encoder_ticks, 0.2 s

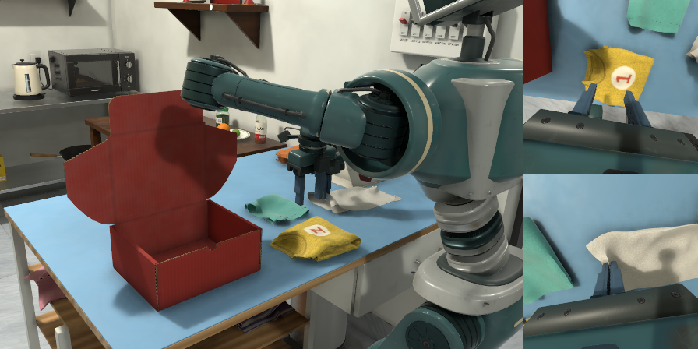R joints 78 30 -98 88 -102 78 -116, 485 -138 37, 0 -5 -100, -7 -100 5, 2. L joints 101 34 -110 128 86 -72 92, 326 91 135, 4 -3 -100, -4 -100 3, 50. Torso joints 409. Base. Camera -428 869 570, 72 -60 -33, -63 -78 3
2934,2391,932,3044,891,2936,729,2,3194,2432,799,3509,3027,1227,3091,50,409,0,0,2048

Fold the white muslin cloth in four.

2942,2402,941,3055,902,2942,725,0,3194,2432,798,3509,3026,1227,3090,50,409,0,0,2048
